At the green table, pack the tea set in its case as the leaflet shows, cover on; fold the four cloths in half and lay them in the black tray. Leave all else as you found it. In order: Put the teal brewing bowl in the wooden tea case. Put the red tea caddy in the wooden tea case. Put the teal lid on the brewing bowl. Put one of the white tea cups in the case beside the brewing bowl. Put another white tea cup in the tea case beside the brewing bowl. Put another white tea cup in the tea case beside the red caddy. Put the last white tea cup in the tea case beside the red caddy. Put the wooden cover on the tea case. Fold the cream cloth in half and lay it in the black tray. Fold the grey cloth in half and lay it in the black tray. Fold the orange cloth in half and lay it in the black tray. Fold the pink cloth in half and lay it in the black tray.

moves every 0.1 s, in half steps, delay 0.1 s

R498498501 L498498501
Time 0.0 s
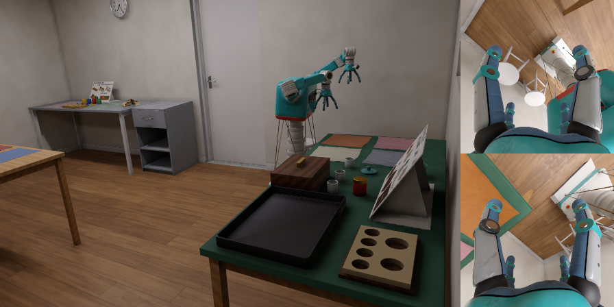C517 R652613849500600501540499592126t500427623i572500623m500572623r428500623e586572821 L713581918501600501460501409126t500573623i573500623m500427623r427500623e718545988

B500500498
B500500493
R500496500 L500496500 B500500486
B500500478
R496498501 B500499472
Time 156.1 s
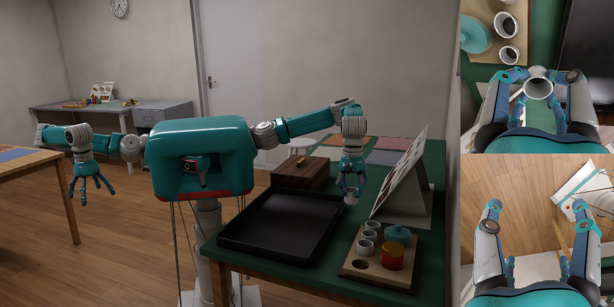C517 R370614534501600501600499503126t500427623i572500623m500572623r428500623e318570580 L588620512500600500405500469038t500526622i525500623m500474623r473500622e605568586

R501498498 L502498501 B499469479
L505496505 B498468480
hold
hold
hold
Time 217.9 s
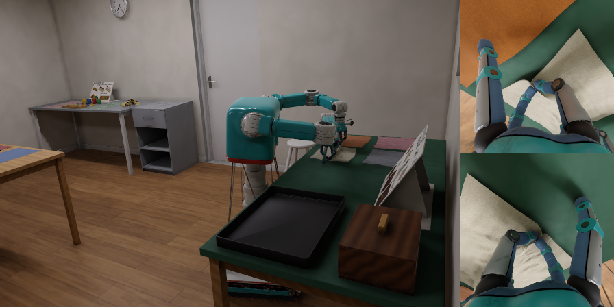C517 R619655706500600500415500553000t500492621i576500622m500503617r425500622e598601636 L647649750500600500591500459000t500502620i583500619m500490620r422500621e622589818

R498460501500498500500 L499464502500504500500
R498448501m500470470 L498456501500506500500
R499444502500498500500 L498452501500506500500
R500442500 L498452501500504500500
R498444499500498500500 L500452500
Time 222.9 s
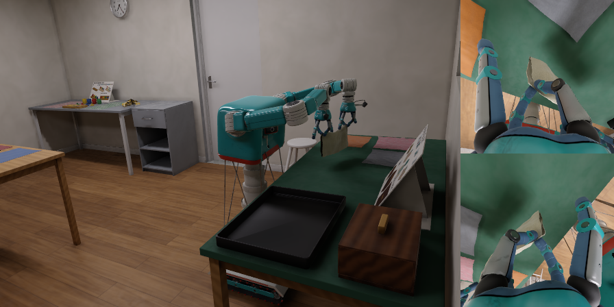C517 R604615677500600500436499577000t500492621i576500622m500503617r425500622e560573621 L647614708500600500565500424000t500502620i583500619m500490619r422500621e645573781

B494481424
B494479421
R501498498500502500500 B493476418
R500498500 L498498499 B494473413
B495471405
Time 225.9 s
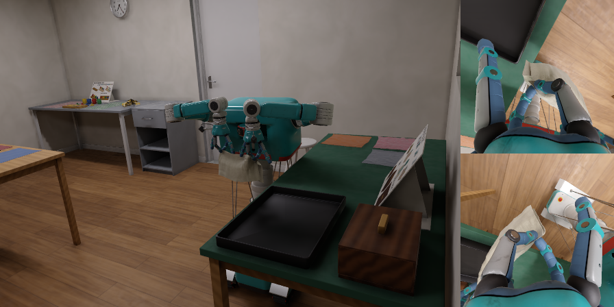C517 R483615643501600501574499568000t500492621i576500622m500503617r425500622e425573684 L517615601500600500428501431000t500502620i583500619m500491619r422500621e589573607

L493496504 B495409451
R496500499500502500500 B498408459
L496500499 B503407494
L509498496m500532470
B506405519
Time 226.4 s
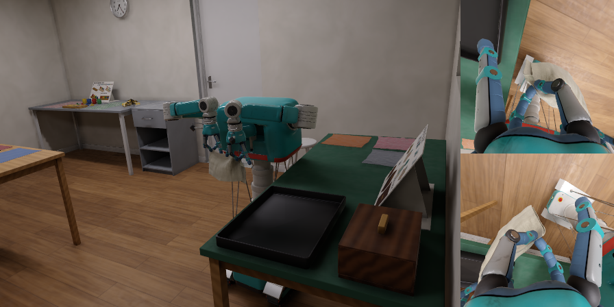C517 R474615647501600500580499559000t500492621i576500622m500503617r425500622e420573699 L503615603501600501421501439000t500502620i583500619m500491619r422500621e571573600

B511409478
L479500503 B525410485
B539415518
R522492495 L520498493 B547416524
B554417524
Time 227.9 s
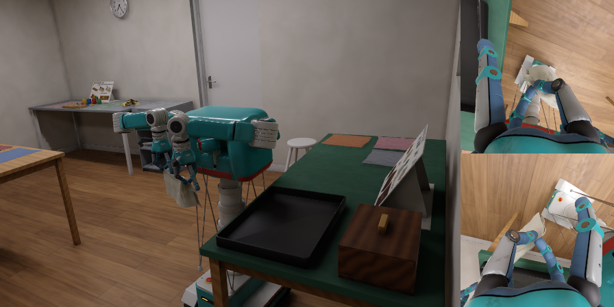C517 R422615589500600500583499556000t500492621i576500622m500503617r424500622e373573641 L450614543500600500418500443000t500502620i583500619m500491619r422500621e524573541

B549429523
B541429523
B532429523
B522430523
B513430524
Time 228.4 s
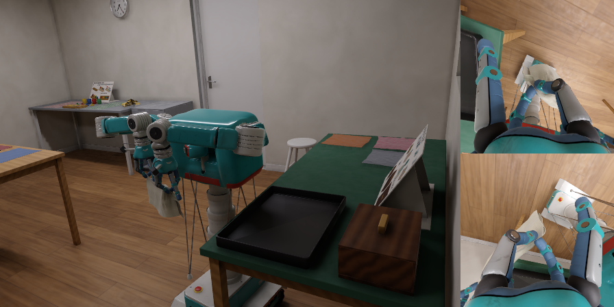C517 R411615573501600501583499555000t500492621i576500622m500503617r424500622e360573624 L438614528500600500418501443000t500502620i583500619m500491619r422500621e511572524

R503496503 B509430528
B507431522
B507432513
B509433525
B510433542
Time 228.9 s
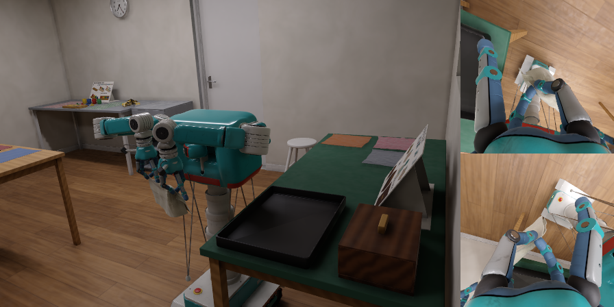C517 R413615570501600500580499560000t500492621i576500622m500503617r424500622e360573617 L443614526500600500421501439000t500502620i583500619m500491619r422500621e516573525

R506496502500498500500 L506496502 B511433561
L506496500 B511435566
B511437564
B512438576
L504498499 B512440588
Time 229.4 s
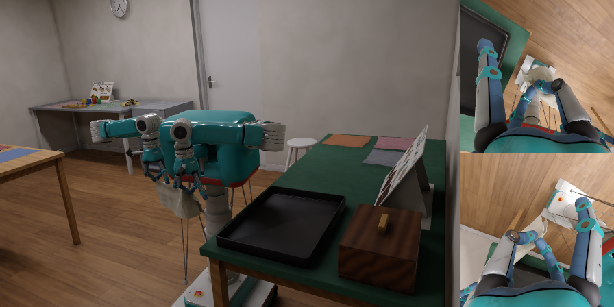C517 R423615561501600500570499571000t500492621i576500622m500503617r424500622e363573602 L459614522500600500431500428000t500502620i583500619m500491619r422500621e529573530

B511443593
R500498500 B510445598
L500498500 B510448603
B508452605
R502498501 B507455606
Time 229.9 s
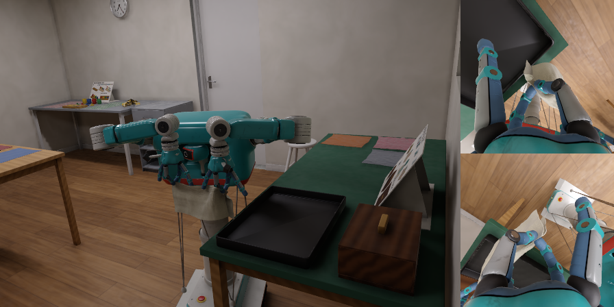C517 R447615548500600501546499589000t500492621i576500622m500502617r424500622e378573568 L493614522500600500455500411000t500502620i583500619m500491619r422500621e559573552

B506459603
B507463603
B508467608
L502498501 B508470608
R502498501 B509474605
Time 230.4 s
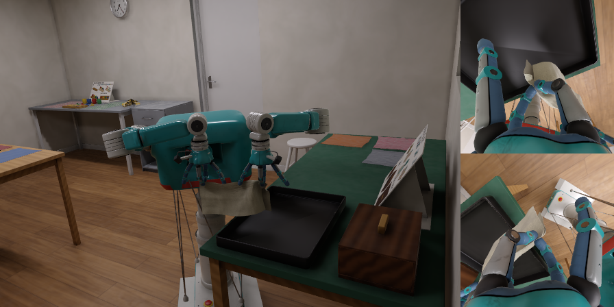C517 R475615545500600501516499599000t500492621i576500622m500502617r424500622e403573542 L527614534500600500485500401000t500502620i583500619m500491619r422500621e580573582

B510478597
B510481597
L502498501 B510484597
B510488585
B511492578
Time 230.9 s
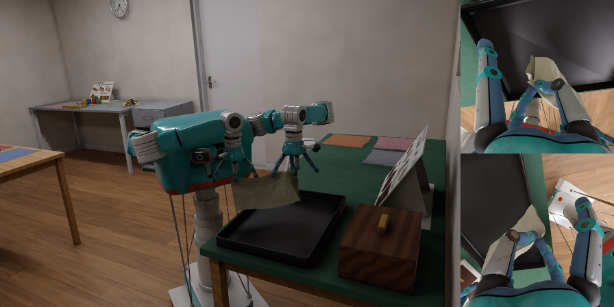C517 R501615549500600501486499599000t500492621i576500622m500502617r424500622e434573524 L554614553500600500515500401000t500502620i583500619m500491619r422500621e590573615

B511494573
B510496567
L500498500 B510499557
B510501548
R499498498 B509503542
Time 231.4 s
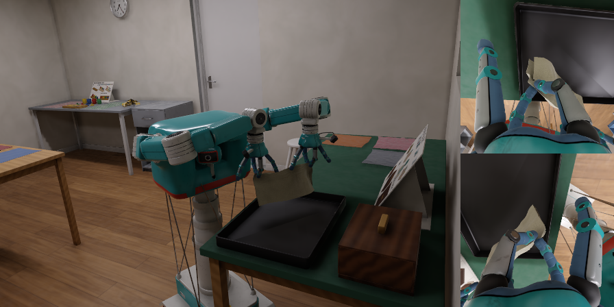C517 R518615555500600501467499594000t500492621i576500622m500502617r424500622e455573518 L569614569500600500534500406000t500502620i583500619m500491619r422500621e592573636

B507504535
L498496501 B505506524
B504507516
L498496499 B503508509
R498498501 L498496499
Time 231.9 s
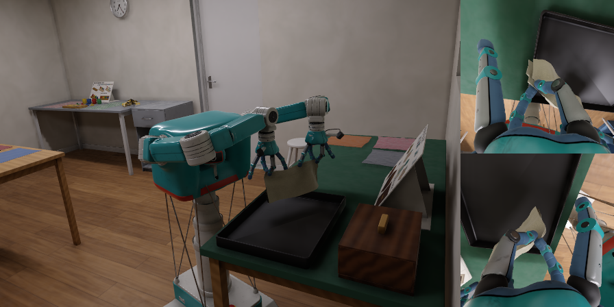C517 R528615558500600501457499590000t500492621i576500622m500502617r424500622e471573515 L577614578500600500545500411000t500502620i583500619m500491619r422500621e592573649

hold
hold
hold
hold
hold
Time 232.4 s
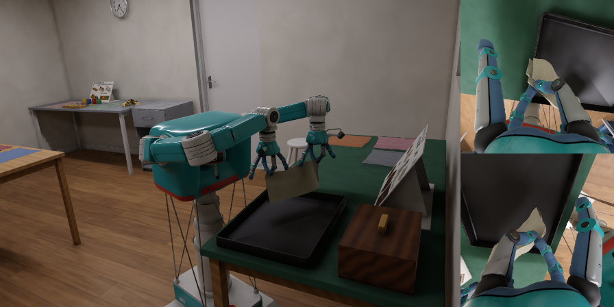C517 R528615558500600501457499590000t500492621i576500622m500502617r424500622e471573514 L577614578500600500545500411000t500502620i583500619m500491619r422500621e592573648

R498496501
hold
hold
B500500500
hold
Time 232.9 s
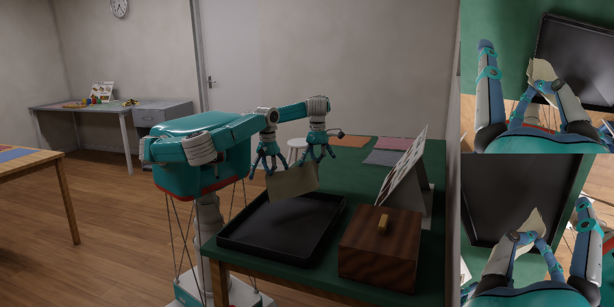C517 R528615557500600501457499590000t500492621i576500622m500502617r424500622e471573514 L577614578500600500545500411000t500502620i583500619m500491619r422500621e593573648

hold
hold
hold
hold
hold
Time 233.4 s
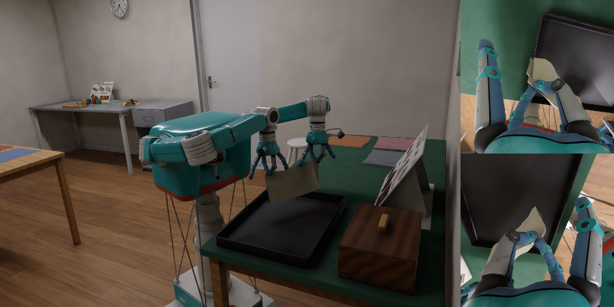C517 R528615558500600501457499590000t500492621i576500622m500502617r424500622e471573514 L577614578500600500545500410000t500502620i583500619m500491619r422500621e592573648

hold
hold
hold
hold
hold
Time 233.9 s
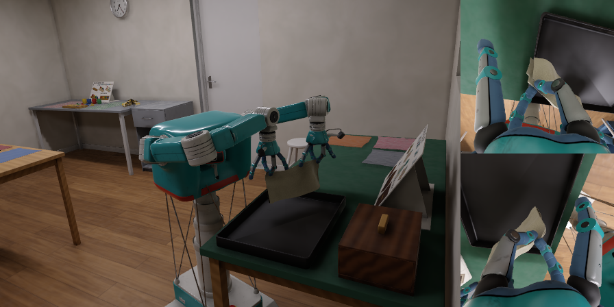C517 R528615558500600501457499590000t500492621i576500622m500502617r424500622e471573514 L577614578500600500545500410000t500502620i583500619m500491619r422500621e592573648

hold
hold
R488498489500494500500 L485498500500494500500
R477498476500488500500 L468498496500488500500
R466498462500482500500 L451496491500482500500
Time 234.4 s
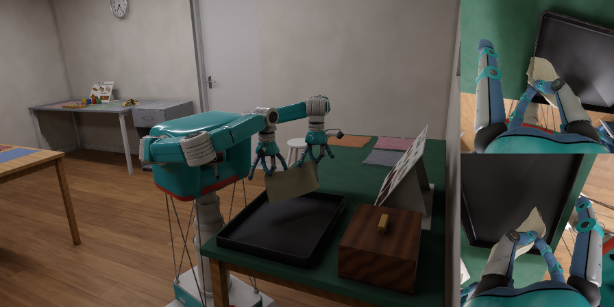C517 R526615556500600501454499589000t500492621i576500622m500502617r424500622e470573513 L575614578500600500547500412000t500502620i583500619m500491619r422500621e592573648

R458498456500478500500 L438496490500478500500
R456498455500476500500 L434498493500476500500
R455498457500476500500e446486469 L433498495500476500500
R457498460499476502500e447480474 L433498497500476500500
R458498462499476502500 L430500498500476500500
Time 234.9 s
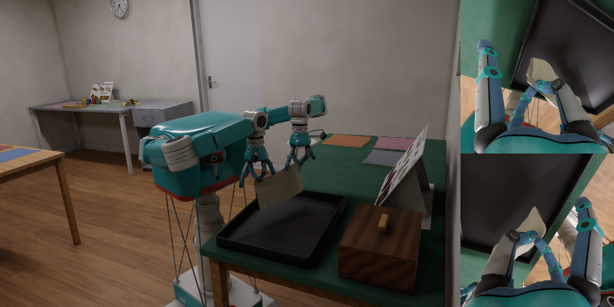C517 R514615543499600501434499575000t500492621i576500622m500502617r424500622e454572503 L556614575500600500567500426000t500502620i583500619m500491619r422500621e589570640

R459500467500474500500 L430500498500476500500
R460500469500474500500 L430502500502474501500
R460502471498478499500 L429502502502476501500
R459506475498480499500 L429506502500478500500
R457516481500480500500 L431516503500480500500
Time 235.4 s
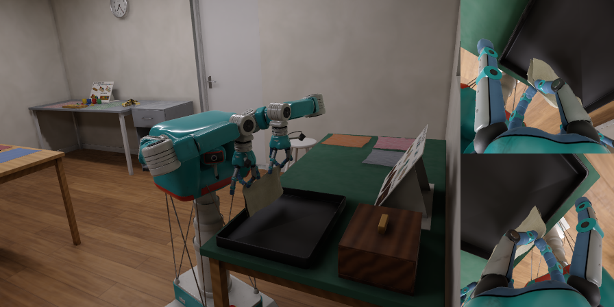C517 R504616535500600500420500560000t500492621i576500622m500502617r424500622e444574498 L539616575500600500581500441000t500503620i583500619m500491619r422500621e585568632

R460524486500482500500 L437524504500484500500
R467522491499486502500 L449522505499486502500
R476516496499492502500 L464516505500490500500
R488506499500496500500 L481508503
hold
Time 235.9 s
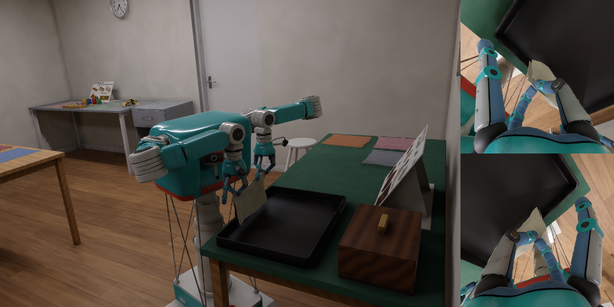C517 R496622532499600500413499549000t500492621i576500622m500502617r424500622e435577495 L525621576500600500588500452000t500503620i583500619m500491619r422500621e580569624

hold
R499498502
hold
L499496502
hold
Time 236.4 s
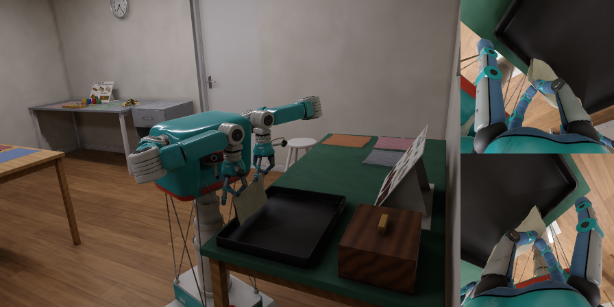C517 R496622531499600500413499549000t500492621i576500622m500502617r424500622e434578495 L525621576500600500588500452000t500503620i583500619m500491619r422500621e580569623

hold
R498498499
hold
hold
hold
